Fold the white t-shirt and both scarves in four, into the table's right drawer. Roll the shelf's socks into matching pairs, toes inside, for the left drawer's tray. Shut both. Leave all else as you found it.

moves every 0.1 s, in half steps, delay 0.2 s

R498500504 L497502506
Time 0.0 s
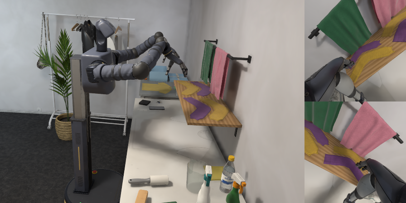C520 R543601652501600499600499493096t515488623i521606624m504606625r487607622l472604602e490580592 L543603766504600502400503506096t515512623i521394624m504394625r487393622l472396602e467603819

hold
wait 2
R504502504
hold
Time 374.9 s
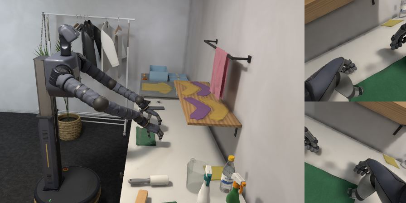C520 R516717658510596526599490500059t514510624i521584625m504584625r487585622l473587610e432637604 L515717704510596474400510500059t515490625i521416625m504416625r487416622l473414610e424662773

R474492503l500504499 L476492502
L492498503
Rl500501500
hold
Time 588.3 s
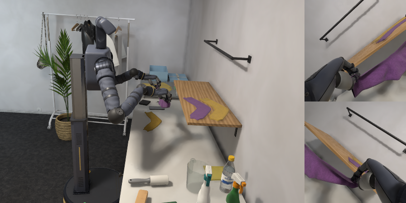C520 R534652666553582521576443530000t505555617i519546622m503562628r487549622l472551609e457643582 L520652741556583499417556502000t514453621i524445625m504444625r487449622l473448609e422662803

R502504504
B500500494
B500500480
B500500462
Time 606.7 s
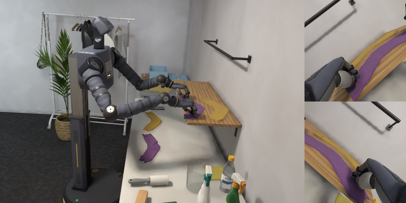C520 R568650610552585510583447517000t513556618i522548624m502549625r487547622l473549609e450641581 L567650680552585490417553517000t513446620i521450625m503451625r487453621l472451610e485657760

L498504504t506480488
R501498506500500500500t505509495i498491496m502495497r500502500l499502500 L502498504500500500500t504488493i498511494m502506496r500498500l500498500
R501492506t503494502i499500499m501500499r500506500l499505500 L502492502498500498500t503503501i499502499m501500499r500494500l500495500
R499482508500500498500t502481506i500509501m501507500r500507499l499512501 L500482502t502517504i499493500m501491500r500492500l500491500
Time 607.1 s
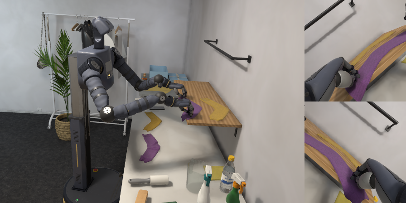C520 R565650610551585510583448517000t513556618i521548624m502549625r487547622l473549609e449641580 L565650681551585490417552517000t513446620i522450625m503451625r487453621l472451610e484657760

R497476508500500496500t502482506i501507501m501505500r500508500l500506500 L498476502498500496500t501516505i500495501m500494500r500493500l498493500
R495478506501498494500t502477507i500511502m501510501r500509500l500506500 L498480504499500494500t501520505i499491501m500490501r500490500l500492500
R491486505503498494500t502479507i500508502m500506501r500506500l501503499 L494488503499500494500t501518505i500495500m500493501r500495500
R482494502503500490500t501471506i502516503m501511501r500510500l500507500 L483494504499500490500t501521504i499490500m500489501r500490500l500491500
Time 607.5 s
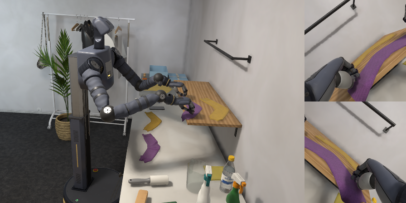C520 R565646610554584510582445517000t513556618i521550623m503552624r487555621l472558610e449640579 L565645680554584489418555517000t514448619i522446625m503448624r487445621l472443609e485657760

R470498499503500486500t500477506i502510504m501507502r500502500l500503500 L471498505497500486500t500506501i499498500m501497500r500498500l500497500
R458500498503500486500t500469506i502519504m500513502r500509500l500509500 L461500508495500485500t500510500i499491500m501490500r500491500l500491500
R452500495502498484500t500485503i500506502m500505502r500501500l500502500 L455500508495500485500t500503500i499497500m500497500r500497500l501497500e484518478
R454502498502498484500t500487500i499510499m500511500r500509500l500509500 L455502508498500484500t500511500i500489500m500489500r500489500l501489500e484518478
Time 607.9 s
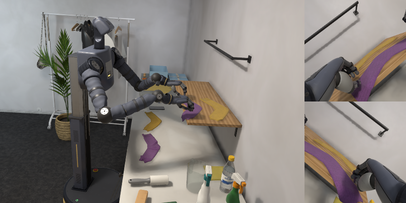C520 R561644609560579512577438515008t514538622i523561626m504560625r487563621l472564610e441643577 L560643680561579488423562516017t515469625i521437626m504438625r487437621l472435610e481660762

R460504498503498486500t501497500i498502499m500503500r500501500l500502500 L461506508498500484500t500503500i500497500m500498500r500498500l500497500e482518474
R472508503503498486500t501490501i499510499m500510500r500509500l500510500 L473510507497500486500t500510500i500490500m500490500r500491500l500490500
R482512504503500486500t501497501i499503500m500503500r500503500l500504500 L481514506497500486500t500502500i500498500m500498500r500498500l500498499
R485524505503500486500t501490501i499510499m500511500r500511500l500511500 L487524507497500486500t500510500i500490500m500490500r500490500l500490499
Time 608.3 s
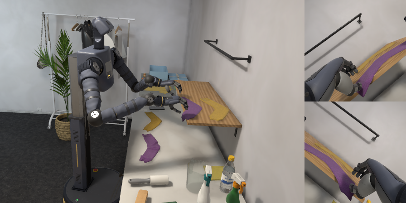C520 R552643607569571514569429514030t514524623i522569626m504569625r487569621l472571610e430647576 L551643681570570486431571514033t515477625i521429625m504430625r487429621l473427610e475663767

R487534505501500486500t500498500i499502499m500503499r500503500l500503499 L489534505495500485500t500503500i500498500m500498500r500498500l500498500
R491542507501500486500t500490500i500510499m500510499r500510500l500510499 L493542505495500485500t500510500i500490500m500490500r500490500l500490500
R493544505503500486500t500489500i500510500m500510500r500510500l500510499 L495544506497500488500t500510500i500491500m500491500r500491500
R497530506 L498532504499500492500m500491500
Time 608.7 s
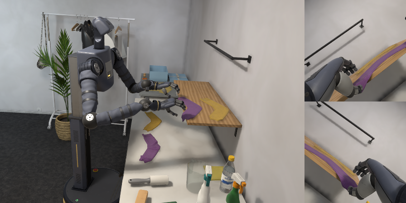C520 R549647607577563515561422513045t515517624i521577625m504577625r487578622l472579609e423654580 L548647681577562484439579512047t515484625i521422626m504422625r487422622l473419609e468667769

R499512506
hold
hold
hold
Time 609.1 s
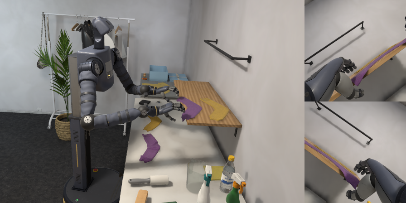C520 R548652606579559516557419511066t515506624i521587625m503587625r487587622l472590609e421656582 L548651681580558484444582512066t515494625i521413626m504413625r487413622l473412609e465668770

hold
R501502508 L501502506
R501500510 L499502506
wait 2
R499502506500498498500 L502504504
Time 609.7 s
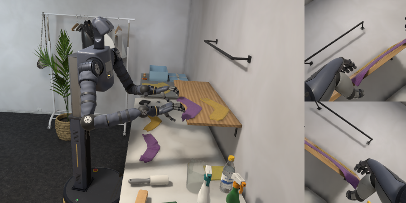C520 R548651607579559516558419511066t515506624i521587625m503587625r487587622l472590609e422656582 L548651682580558484443582512066t515494625i521413626m504413625r487413622l473412609e465668770

hold
R506508505 L506506503
R516514506 L516514502
R522516506 L524518500e522500456
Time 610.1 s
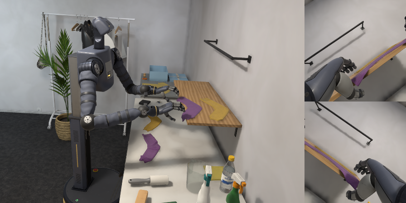C520 R548651607580558517557418512066t515506624i521587625m503587625r487587622l472590609e422656582 L548651682580558484443582512066t515494625i521413626m504413625r487413622l473412609e465668770

R525516506 L526518501
R525512506 L526516503
R524510506 L524510502
R524506504 L526506503
